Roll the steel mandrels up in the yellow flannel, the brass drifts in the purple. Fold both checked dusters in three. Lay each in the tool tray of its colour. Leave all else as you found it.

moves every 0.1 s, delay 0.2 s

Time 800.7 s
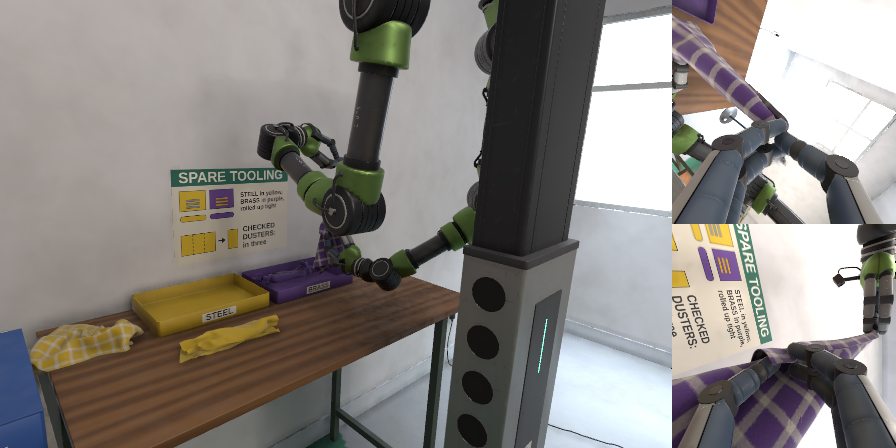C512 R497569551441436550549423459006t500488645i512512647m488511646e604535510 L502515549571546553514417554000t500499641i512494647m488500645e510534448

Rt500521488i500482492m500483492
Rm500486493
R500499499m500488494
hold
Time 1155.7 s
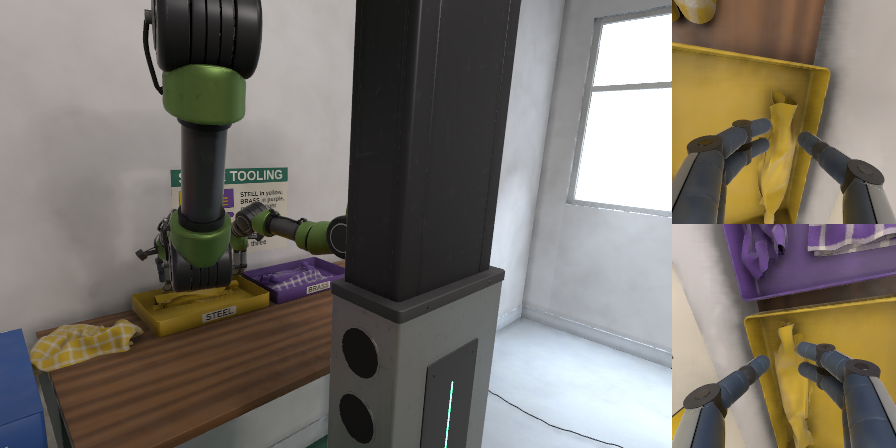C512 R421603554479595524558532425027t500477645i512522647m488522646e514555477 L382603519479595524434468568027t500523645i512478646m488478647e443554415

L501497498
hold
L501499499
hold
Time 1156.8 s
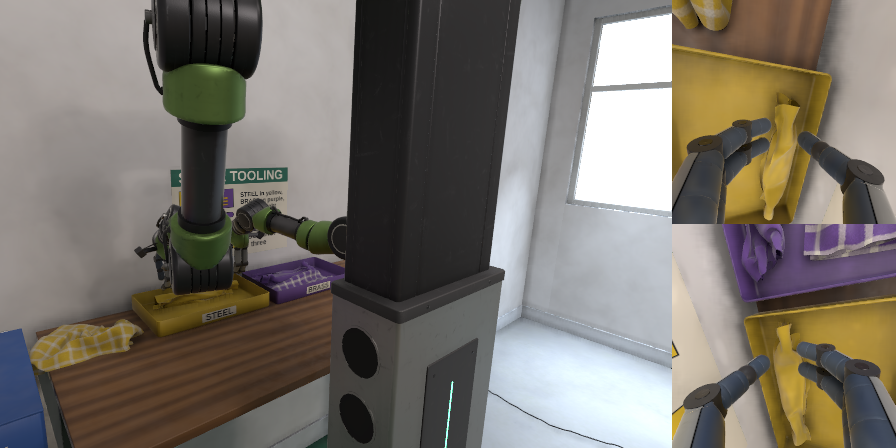C512 R422602554479595523558531425027t500477645i512522647m488522646e514555476 L382601515480595523429470563027t500523645i512478646m488478647e444555413

L495485468505476494500
L494486469505476494500
L494487469505476494500
L494489470505477495500
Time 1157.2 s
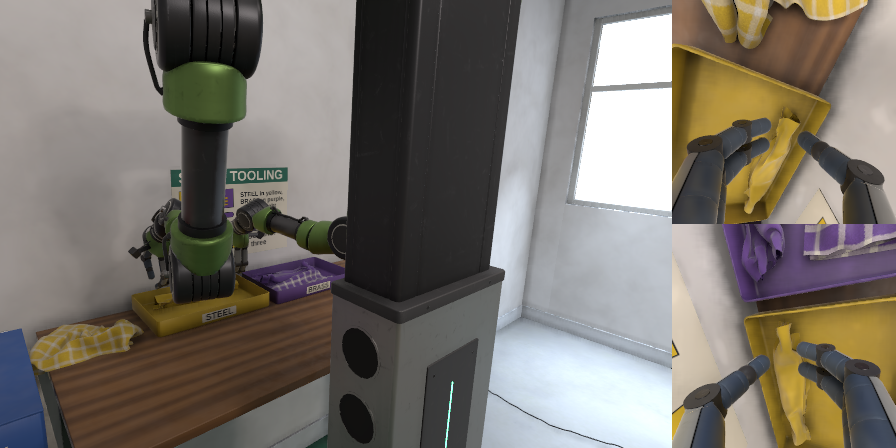C512 R422602553479595523558531425027t500477645i512522647m488522646e514555476 L380597506480595524414471541027t500523645i512478646m488478647e446557409

L493491470504478495500
L493495471504479495500
L492497472504479495500
L491499472504479495500
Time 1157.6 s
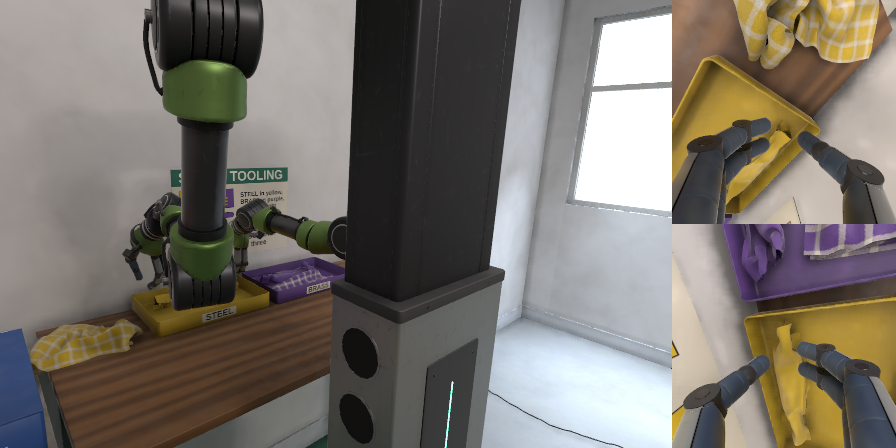C512 R422602554479595523558531425027t500477645i512522647m488522646e514555476 L378594497480595524405475517027t500523645i512478646m488478647e447558405

L491499472504479495500
L491499473504479495500
R501499499 L491499473504479495500
L491499474504479495500
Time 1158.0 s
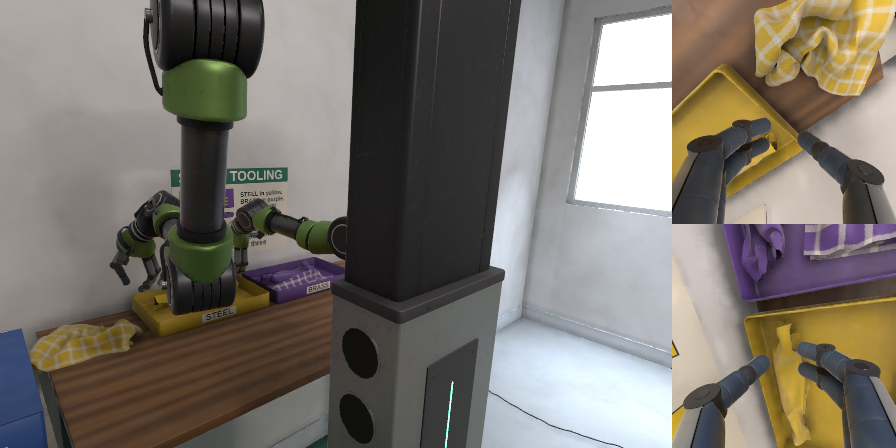C512 R422602553479595523558531425027t500477645i512522647m488522646e514555476 L375594488480595523402481494027t500523645i512478646m488478647e447558403

L491500474504478495500
L491500473504478495500
L491500474504477495500
L491500474504477495500
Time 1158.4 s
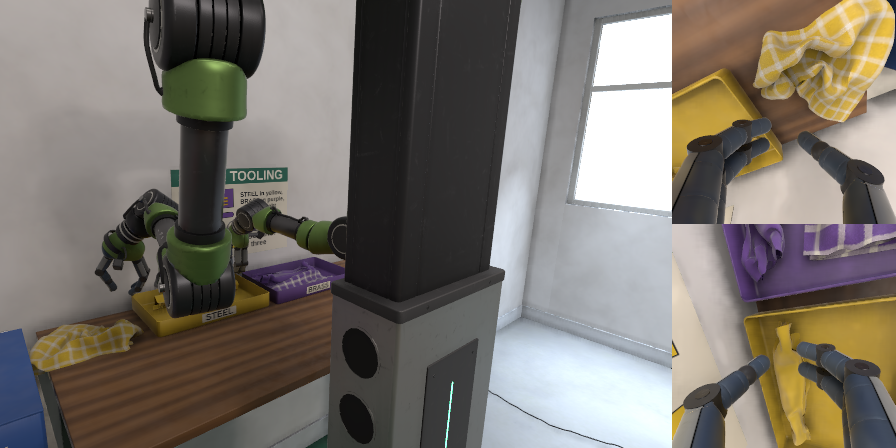C512 R422602553479595523558531425027t500477645i512522647m488522646e514555476 L371594480480595523405487470027t500523645i512478646m488478647e447559401

L491501475504477495500
L491501475504477494500
L490501475504476494500
L490502475505476494500
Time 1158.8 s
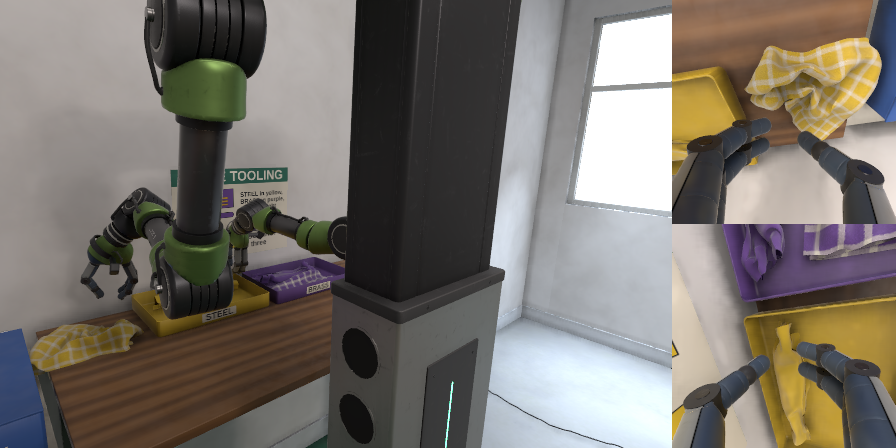C512 R422602553479595523558531425027t500477645i512522647m488522646e514555476 L368594471480595523417496444027t500523645i512478646m488478647e446559401

L490502475505475494500
L490502476504475494500
L489502476504475494500
L489503477504475494500
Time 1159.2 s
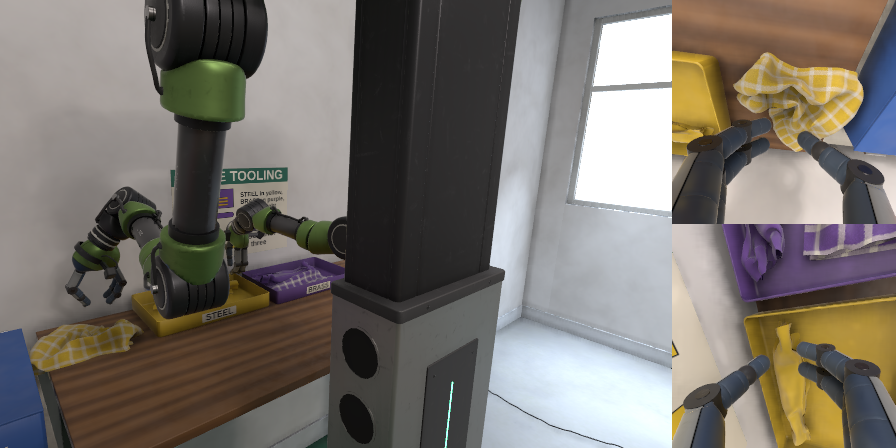C512 R422602553479595523558531425027t500477645i512522647m488522646e514555476 L364595464480595522433503426027t500523645i512478646m488478647e443558401

L489505477504475494500
L489505478504475494500
L488505479504476494500
L489505481504478494500
